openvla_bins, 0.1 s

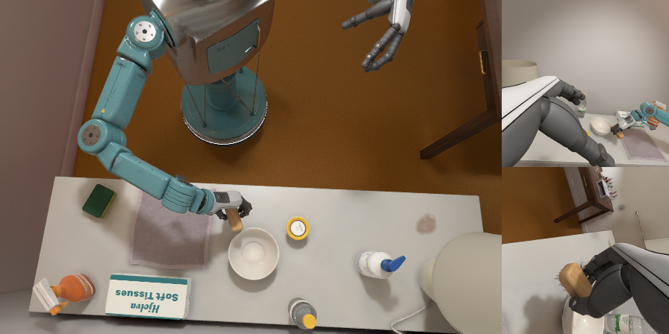R -51 136 974, 12 57 81, 95 -31 8, 31, tips 15 23 124, 22 69 125, 4 69 125. L 227 -263 722, -75 45 49, -26 -87 42, 96, tips 15 12 123, 21 -106 124, 4 -106 125. Camera 1893, 0 -25 -97

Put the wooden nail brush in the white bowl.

136 144 123 127 130 137 42 128 128 128 128 128 128 128 128 128 128 128 128 128 128 128 255 128 128 128 128 128 128 128 128 128
